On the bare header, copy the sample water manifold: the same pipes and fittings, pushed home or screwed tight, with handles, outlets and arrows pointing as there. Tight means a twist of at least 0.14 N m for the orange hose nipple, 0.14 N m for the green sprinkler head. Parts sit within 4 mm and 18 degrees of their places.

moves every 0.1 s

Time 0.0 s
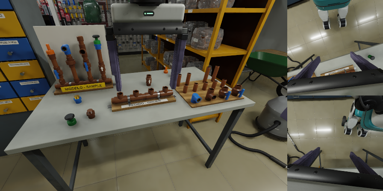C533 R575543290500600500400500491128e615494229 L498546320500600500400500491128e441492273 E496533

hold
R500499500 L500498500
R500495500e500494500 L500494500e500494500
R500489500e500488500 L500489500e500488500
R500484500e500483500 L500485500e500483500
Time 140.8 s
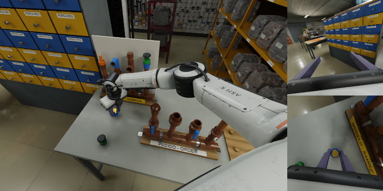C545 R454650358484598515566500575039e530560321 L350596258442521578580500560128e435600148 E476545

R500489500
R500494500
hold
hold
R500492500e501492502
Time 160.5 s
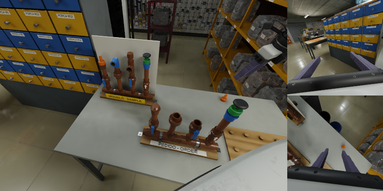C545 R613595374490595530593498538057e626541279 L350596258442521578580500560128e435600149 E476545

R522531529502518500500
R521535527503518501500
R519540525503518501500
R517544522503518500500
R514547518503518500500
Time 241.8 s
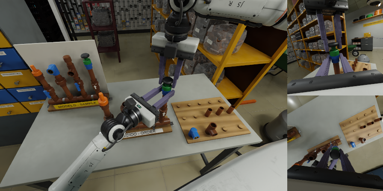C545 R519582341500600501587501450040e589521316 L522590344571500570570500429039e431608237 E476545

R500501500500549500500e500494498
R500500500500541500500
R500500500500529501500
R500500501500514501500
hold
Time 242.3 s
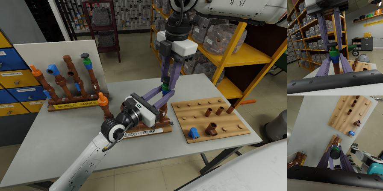C545 R519582341499600500550501413039e589519315 L521590344571500570570500429038e431608237 E476545

hold
R500500500500501500521 L500500500500499500524
hold
hold
hold
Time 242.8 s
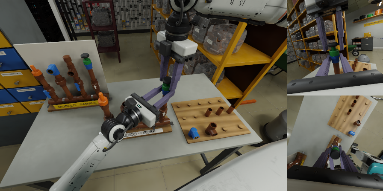C545 R519582341499600500549501413060e589520315 L522590344571500571571500429044e432608237 E476545

hold
hold
hold
hold
R500493500 L494500495
R500485500 L487500489
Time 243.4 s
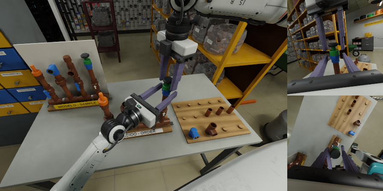C545 R519581341499600500549501413060e589519315 L521590343570500571571500430062e431609235 E476545

R501479500 L477501479500499500500
R505478501500499499494 L469501471500497500500e481511466
R515489503 L463501469499495500500
R525503505500499500500 L458502470499493500500
R535516507500498500500 L456503472499491500500
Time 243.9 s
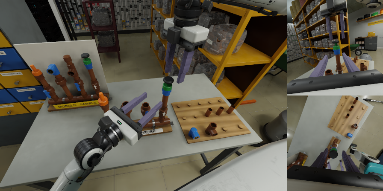C545 R525574343500600501550501413059e593519312 L503591328565501576576499435062e423614215 E476545

R540525509500497500500 L455503474499490500500
R541530509500497500494 L454504475498489500500
R540531509500497499500e526518483 L452505476498488500500
R540532508500497499500e522515483 L451505477498488500500
R540531508500497500500 L451505478499487500500e506494451
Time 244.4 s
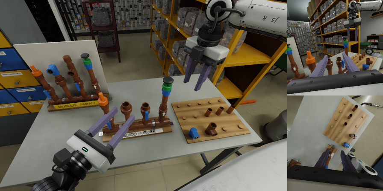C545 R547591348500600500555500417048e608529304 L477593313548504588588497453062e421615187 E476545

R540531509500497500500 L450506479499486500500e511492452
R540532509500497499500 L450506479498486500500e514489454
R539532508501497499500 L449506480498486500500e518488458
R539532508501497500500 L448507480498486501500
R538534508500497500500 L448506479498485501500
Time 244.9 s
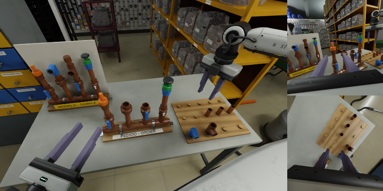C545 R570609353499600500560500420048e617538295 L449596301524508597597497476062e427608163 E476545

R536535508500497499500 L447506479498485500500e523487469
R533538508501497499500 L447507480498484500500e524487473
R530539507501498500500 L447507479498484500500e520487477
R523537505 L447507478498485500500e518487480
R515533503501499500500 L447507478497485500500e517489484
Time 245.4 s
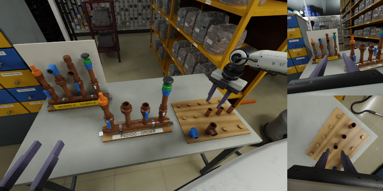C545 R587629357500600500564500423048e619541292 L421599289497512599600496504062e436600148 E476545

R507523502 L447507478498484500500e517491488
R502513501500499500500 L447507478498485500500e518495492
R500506501 L447507477498485500500e516497495
L447507477498485500500
L448507477498486500500
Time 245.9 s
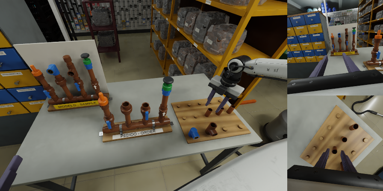C545 R589637358499600500565500424048e618542294 L393603276471516594595497530062e442596143 E476545

R500500499 L448507476498487501500
L448505476498487501500
R500500500 L448503477498487500500
L449499479498489500500e495507507
L451494480499490500500e489505507
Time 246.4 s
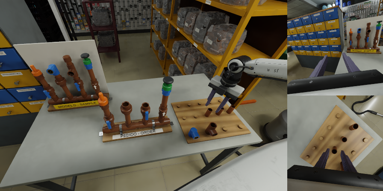C545 R589637358499600500565501424048e618542294 L364604263451520585586499550062e441598145 E476545

L458487485499491500500e491509511
L469482491499493500500e492512514
L482482496499495500500e495511513
L492487500e498509511
L497493501500498501500e500505507
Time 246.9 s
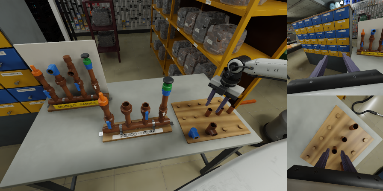C545 R589637358499600500565500424048e618542294 L350597258442521579581500559062e437602150 E476545

Le501502502
hold
hold
hold
R498505500
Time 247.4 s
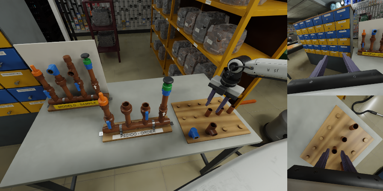C545 R589637358499600500565501424048e618542294 L350596258441520578580500560062e437603151 E476545

R496511499
R497518500
R499522500
R499519500
R499512500
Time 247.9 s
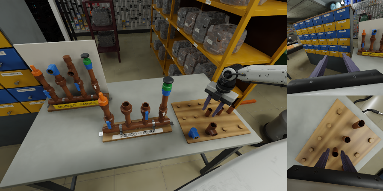C545 R587647357499600500565500424048e615543297 L350596258441520578580500560062e437603151 E476545

R500505500501500499500
hold
R500500500500500500500
R500500500500500500460
R500500500500500500460
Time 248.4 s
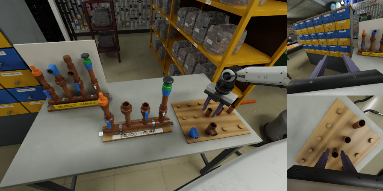C545 R588647357500600501565500424047e615543298 L350596258441520578580500560062e437603151 E476545

R500499500500500500460
R500500500500500500462
hold
hold
R500499500
R500493500
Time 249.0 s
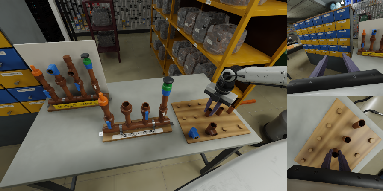C545 R588647357500600500565500424024e615543298 L350596258441520578580500560062e437603151 E476545

R500486500
R500485500
R500488500
R500493500
hold
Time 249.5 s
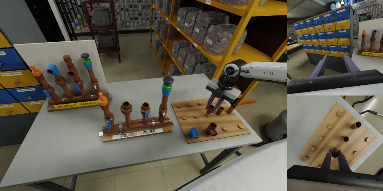C545 R588641357500600501565500424024e617542295 L350596258441520578580500560062e437603151 E476545

hold
hold
R500493500
R499483500
R497469499
R494458499
